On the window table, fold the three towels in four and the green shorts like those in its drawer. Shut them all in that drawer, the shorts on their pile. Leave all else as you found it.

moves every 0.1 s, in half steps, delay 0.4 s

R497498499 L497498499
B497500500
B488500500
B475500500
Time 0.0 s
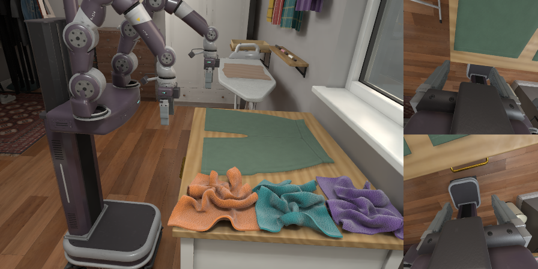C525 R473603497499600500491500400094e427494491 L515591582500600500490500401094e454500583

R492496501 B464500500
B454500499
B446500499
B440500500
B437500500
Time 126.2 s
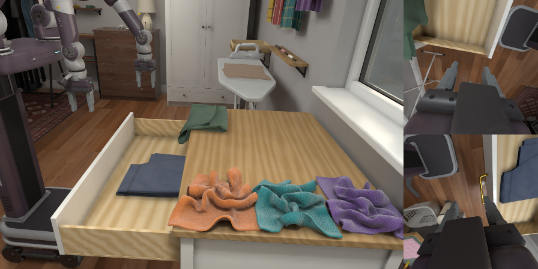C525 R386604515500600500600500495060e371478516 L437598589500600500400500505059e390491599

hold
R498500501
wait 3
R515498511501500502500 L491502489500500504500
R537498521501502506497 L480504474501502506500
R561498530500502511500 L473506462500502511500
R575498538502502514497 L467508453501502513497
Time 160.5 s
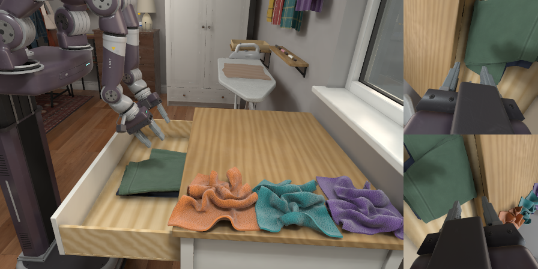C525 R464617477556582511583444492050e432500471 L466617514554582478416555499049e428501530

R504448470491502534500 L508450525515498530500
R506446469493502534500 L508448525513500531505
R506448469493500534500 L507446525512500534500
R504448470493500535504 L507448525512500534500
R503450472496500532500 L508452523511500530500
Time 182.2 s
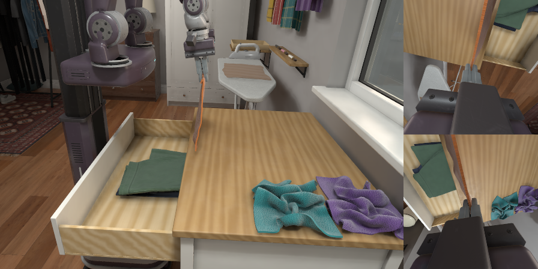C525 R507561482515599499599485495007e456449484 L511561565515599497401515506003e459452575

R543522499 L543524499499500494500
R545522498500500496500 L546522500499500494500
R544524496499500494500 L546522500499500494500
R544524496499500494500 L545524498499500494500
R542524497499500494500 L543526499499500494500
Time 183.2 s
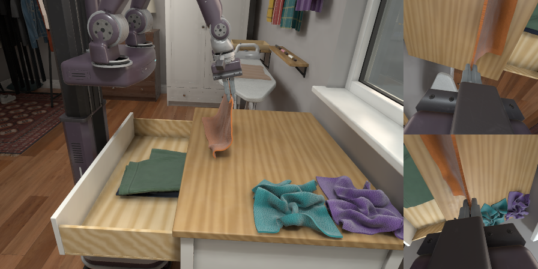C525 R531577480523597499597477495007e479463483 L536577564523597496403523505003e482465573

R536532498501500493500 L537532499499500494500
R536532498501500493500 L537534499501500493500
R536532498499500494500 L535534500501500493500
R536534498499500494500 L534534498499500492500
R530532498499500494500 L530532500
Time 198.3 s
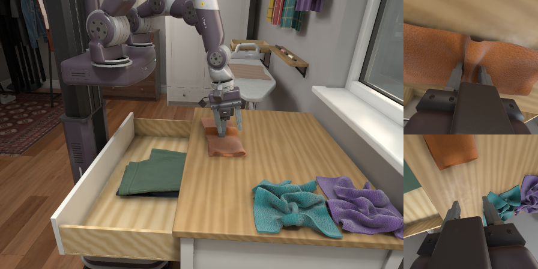C525 R527594456520598494598479495054e487474468 L527627518500600500508500400030e498509538

L499502503500500500490
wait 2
L498504501500500500490
L498504501500500500490
L499502503500500500490
hold
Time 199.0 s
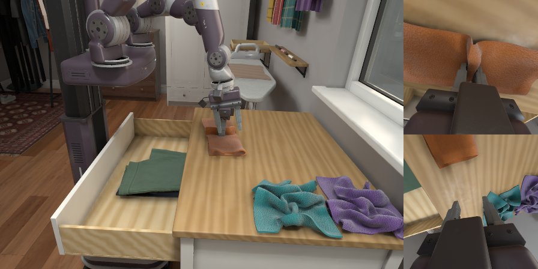C525 R527594456520598494598479495054e487474468 L527627518500600500508500400022e498509538

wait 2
L498504501499502498492
L498504501499502498492
L498502501500500500494
L498504501500500500494
L498504501500500500494
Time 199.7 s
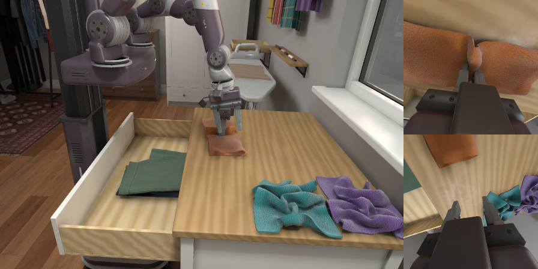C525 R527594456520598494598479495054e487474468 L527627518500600500508500400015e498509538

hold
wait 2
L499488503
L499472503
L498454501498500501495
R496496502 L498438501498500501495
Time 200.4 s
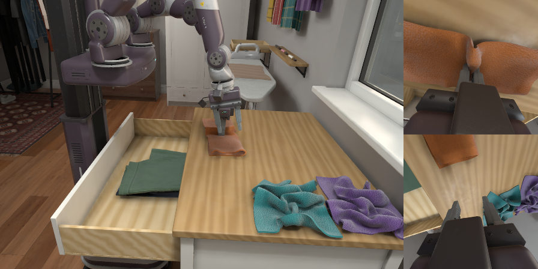C525 R527594456520598494598479495054e487474468 L527627518500600501508501400012e498509538

L497432503500500500495
L497434503
L497434503
L497434503
L497434503
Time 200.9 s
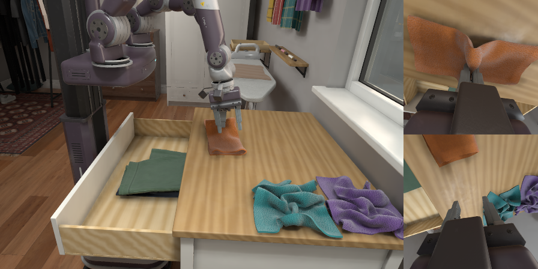C525 R527593456520598494598480495054e487474468 L527616518500600500508500400009e496501539

L497434503
L497434503
L497434503
L496440502
L498450501
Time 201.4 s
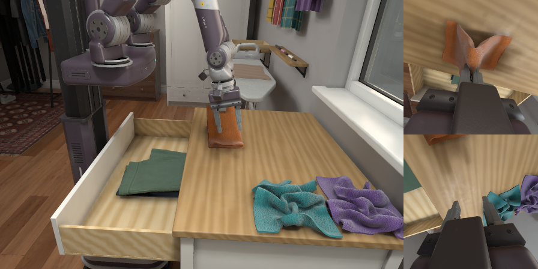C525 R527593456520598494598480495054e487474468 L526598518500600500508500400009e492486542

L499462503
L497474503
L499486503
hold
hold
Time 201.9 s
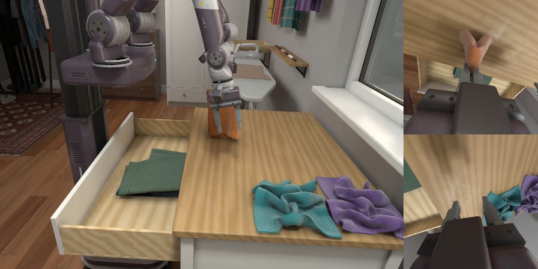C525 R527593456520598494598480495054e487474468 L526582519500600500508500400009e486475546

L496498502
hold
hold
L499498503
hold
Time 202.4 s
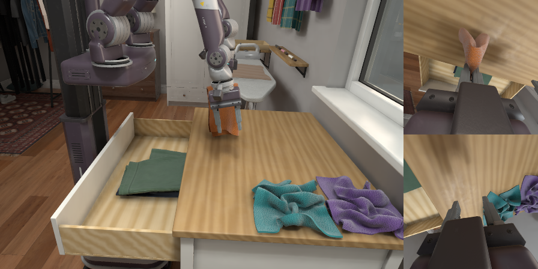C525 R527593456520598494598480495054e487474468 L526580519500600500508500400009e485473547

hold
hold
hold
hold
hold
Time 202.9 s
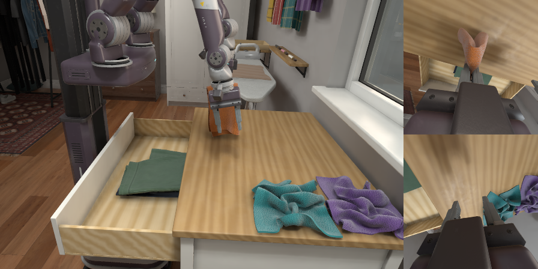C525 R527593456520598494598480495054e487474468 L526580519500600500508500400009e485473547

hold
hold
hold
hold
hold
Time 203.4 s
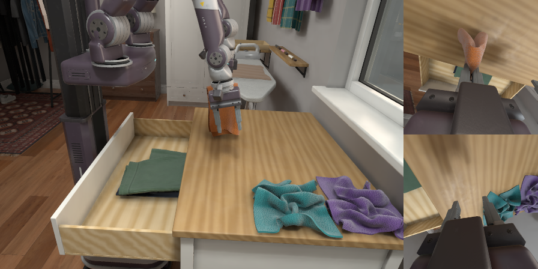C525 R527593456520598494598480495054e487474468 L526580519500600500508500400009e485473547

hold
hold
hold
hold
hold
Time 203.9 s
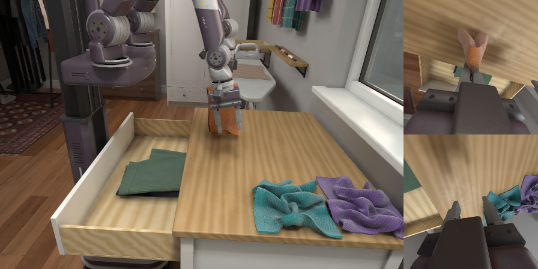C525 R527593456520598494598480495054e487474468 L526580519500600500508500400009e485473547

hold
hold
hold
hold
hold
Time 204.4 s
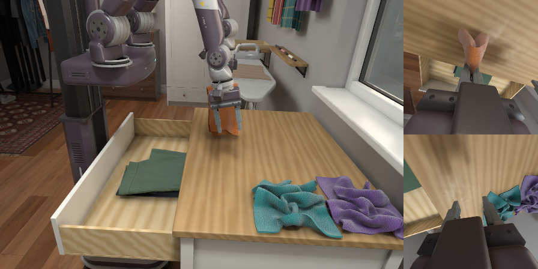C525 R527593456520598494598480495054e487474468 L526580519500600500508500400009e485473547

hold
hold
hold
hold
hold
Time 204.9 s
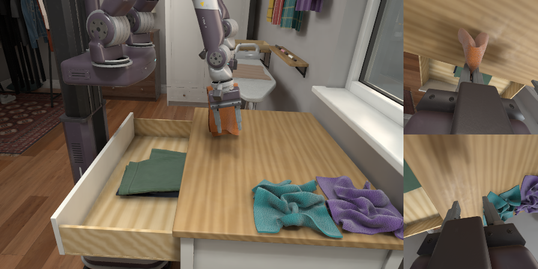C525 R527593456520598494598480495054e487474468 L526580519500600500508500400009e485473547

hold
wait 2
L501498506500494500500
L503498512500488500500
L507498517499482498500
L509498520499478498500
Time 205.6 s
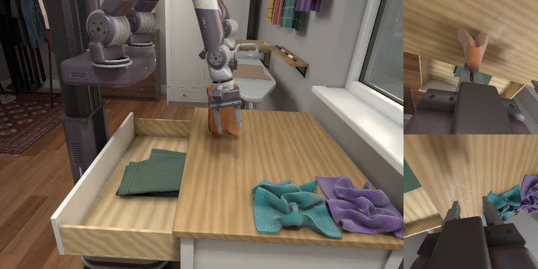C525 R527593456520598494598480495054e487474468 L526580519500600500508500400009e485473547

L509496522500478500500
L509496522500476500500
L509498522502476499500
L508498523502476499500
L509498522500476500500
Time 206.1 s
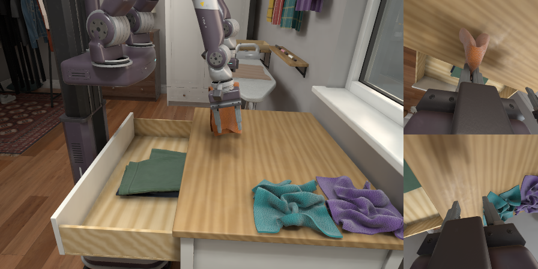C525 R527593456520598494598480495054e487474468 L528580522500600500522500402009e486473548

L509498522500476500500
L509498522500476500500
L509496520499478498500
L509496520499478498500
L509498522500476500500
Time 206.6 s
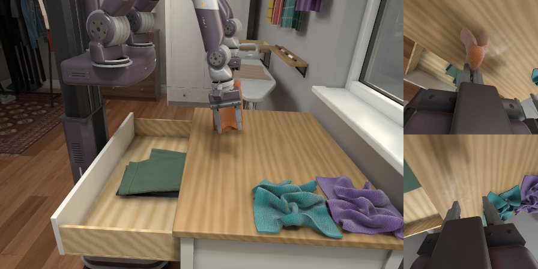C525 R527593456520598494598480495054e487474468 L531580528500600500543500410009e488473551

L509498522500476500500
L509498522500476500500
L509498522502476499500
L509498522502476499500
L508498523499476498500
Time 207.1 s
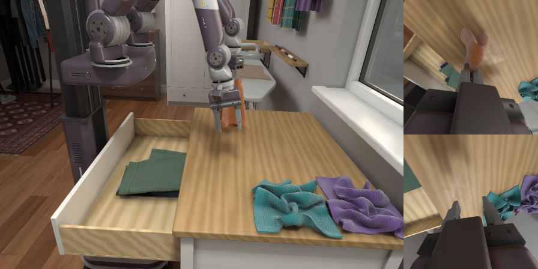C525 R527593456520598494598479495054e487474468 L535580533500600500562500421009e489473554

L508500525499476498500
L509500527500478500500
L508502529500478500500
L508502529500476500500
L507502527500478500500
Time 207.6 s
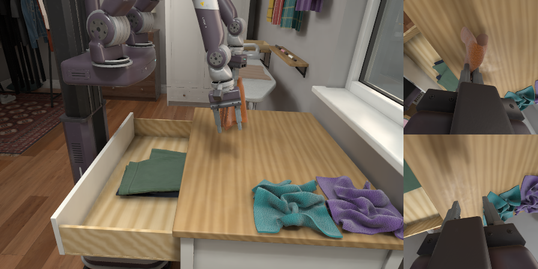C525 R527593456520598494598480495054e487474468 L538580539501600500578499437009e491473557

L505500517500486500500
hold
hold
hold
hold
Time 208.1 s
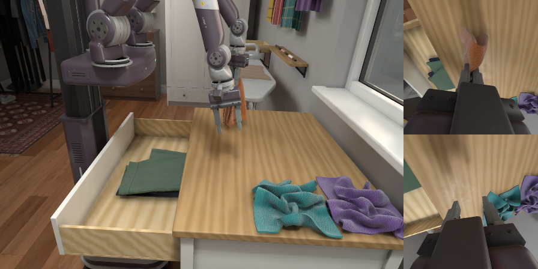C525 R527593456520598494598480495054e487474468 L541581546500600500589500454009e493474561

hold
L498496501
hold
hold
hold
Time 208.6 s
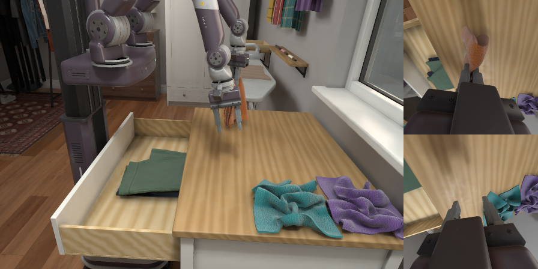C525 R527593456520598494598480495054e487474468 L541581546500600500589500454009e493474562

L498498501
L499498503500498500500
L503500512500490500500
L506502524499480498500
L508502529499476498500
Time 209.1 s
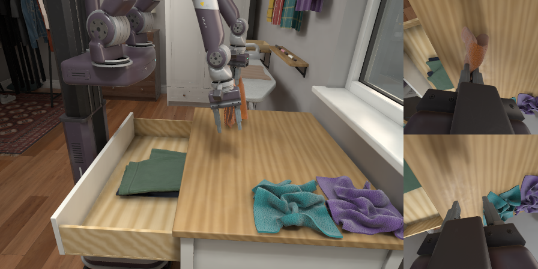C525 R527593456520598494598480495054e487474468 L541580546500600500589500454009e493474562

L509502531500476500500
L510502528502476499500
L510502528502476499500
L508502529500476500500
L504504529499476498500
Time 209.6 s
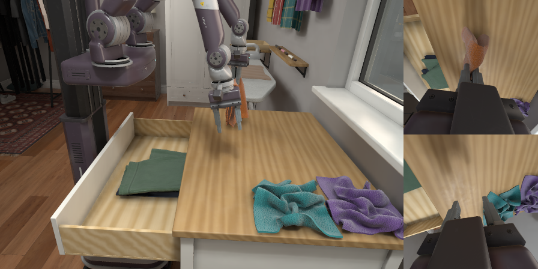C525 R527593456520598494598480495054e487474468 L543581551500600500594500467009e494475564

L489512526499478498500
L471520523500482496500
L454526515499490494500
L444528507
L440528502500500496500
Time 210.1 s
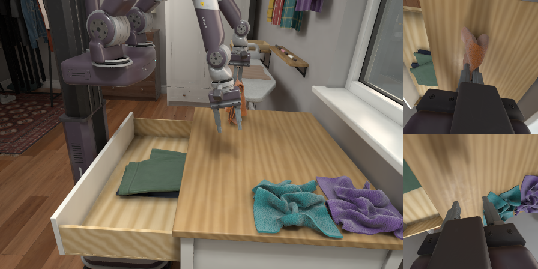C525 R527593456520598494598480495054e487474468 L545583558501600500599499489009e496476568

L440528502499500494500
L440526502498498494500
L438524503498498494500
L438524503498500494500
L438524503498500496500
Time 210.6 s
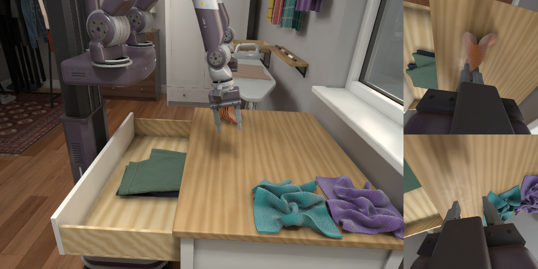C525 R527593456520598494598480495054e487474468 L532591561505600500600495494009e493474569

L440528502498500496500
Re498502501 L444534502498500496500e514518492
L447540503498500496500e519526489
L451542502498500496500e517534488
L455538502498500496500
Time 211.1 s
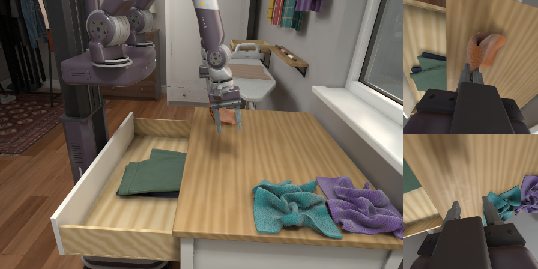C525 R527593456520598494598480495054e487474468 L516598562510600498599490495009e490474568

L461532501498500496500
L468524503
L479516502499498498500
L489508500
L496502500499500498500
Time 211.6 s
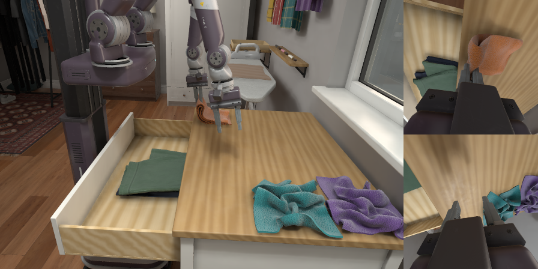C525 R527593456520598494598480495054e487474468 L503609563512599497599487495009e493481566

hold
hold
hold
hold
L498500501
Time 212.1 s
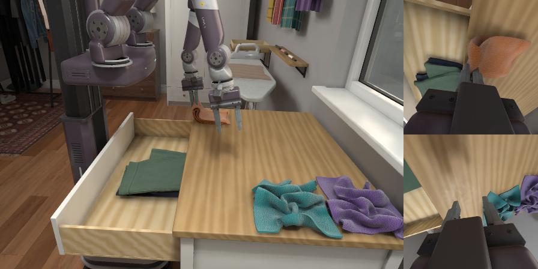C525 R527593456520598494598480495054e487474468 L499612563513599496599486495009e494486564

L489506500
L477514501
L466522502500498500500
L459528500499498503500
L455530497
L454530498499500503500
L454532500
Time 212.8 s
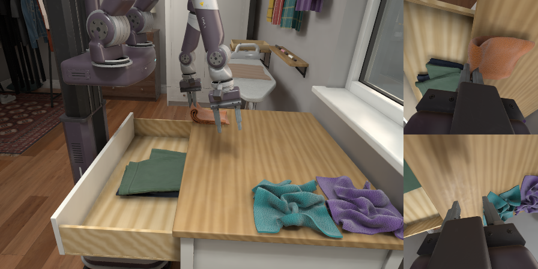C525 R527593456520598494598480495054e487474468 L496615563513599497599486495009e495488564

L457534501501500502500
L459534500501500502500
L460536502500500504500
L461538501
L462538503499498503500
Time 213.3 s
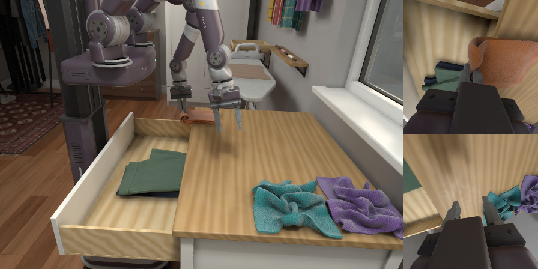C525 R527593456520598494598480495054e487474468 L484624562511599497599489495009e496499560

L464538502499498503500
L464538502500500504500
L464540502
L462540503502500504500
L464540502502500504500
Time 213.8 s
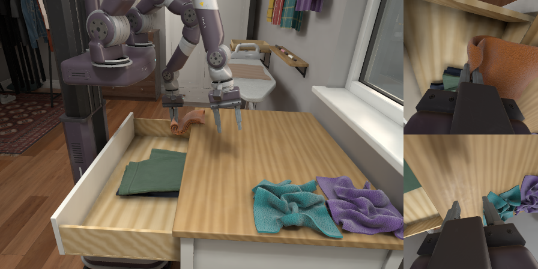C525 R527593456520598494598480495054e487474468 L474635563508600497600492496009e495513555

L466540502502500504500
L464540502502500504500
L465540504502500506500
L463538505
L462534503500500504500
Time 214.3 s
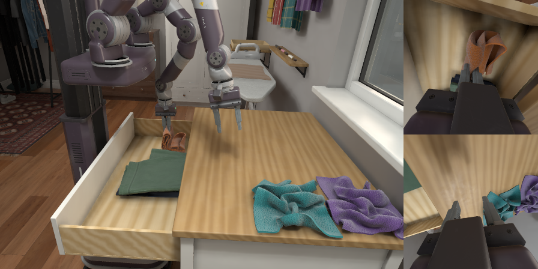C525 R527593456520598494598480495054e487474468 L465647563504600498600496495009e492527550

L461528501
L464522502501498502500
L473516503501500502500
L481510502
hold
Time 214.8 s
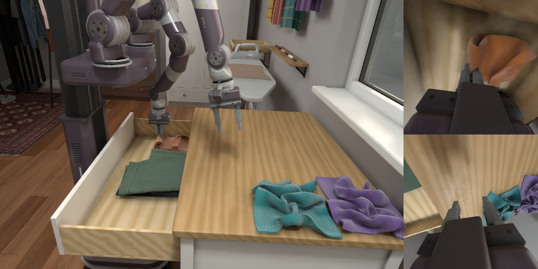C525 R527593456520598494598480495054e487474468 L455657564501600500600499495009e484540544

R499498503 L494500502
hold
hold
hold
hold
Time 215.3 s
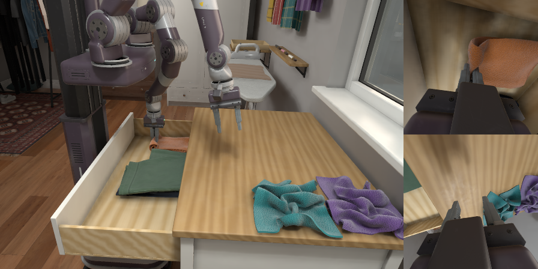C525 R527593456520598494598480495054e487474468 L450661564500600500600500495009e477545538

L496498500500500500511
L492498501500500500531
L487498501
L487496501e488506481
Re503498501 L492496501e498510481
Le505510487
Re502500499 L498500501500500500518e507510491
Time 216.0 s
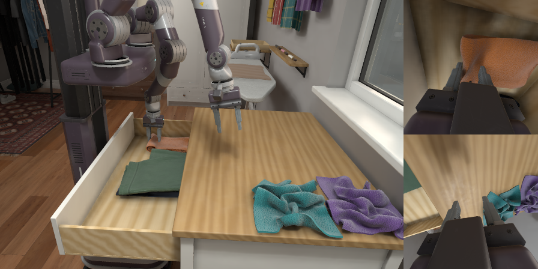C525 R527593456520598494598480495054e487474468 L449661565500600500600500495040e475545537

Re502500499 L496498500e501508487
L492492501e491502484
Re502500499 L494494501e496506486
Re504500498 Le504510489
L498498501
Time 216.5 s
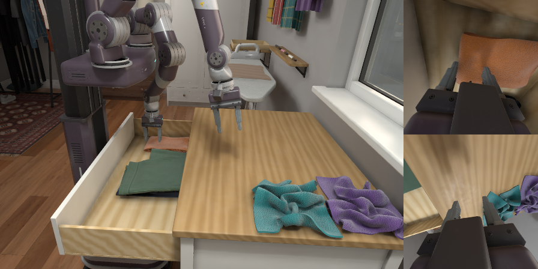C525 R527593456520598494598480495054e487474468 L447660565500600500600500495058e474548533

Re504500498 L498488501e508500494
L501476502
L507464501
L517458499
L539456499
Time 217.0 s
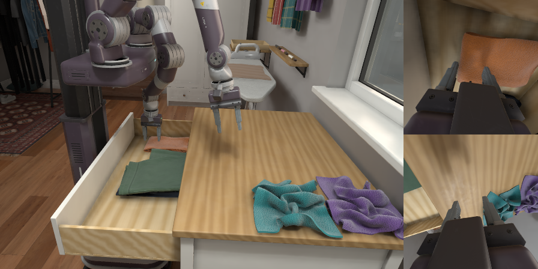C525 R527593456520598494598480495054e488474468 L446659564500600500600500494058e474549529

L560454498
L574450499
L576444500
L574436499
L569430499
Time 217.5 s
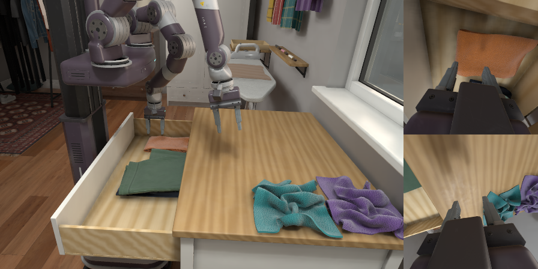C525 R527593456520598494598479495054e488474468 L453648564500600500600500494058e484540533

L565428498
L560428498
L548438499
L532452499500500500500
L518472501
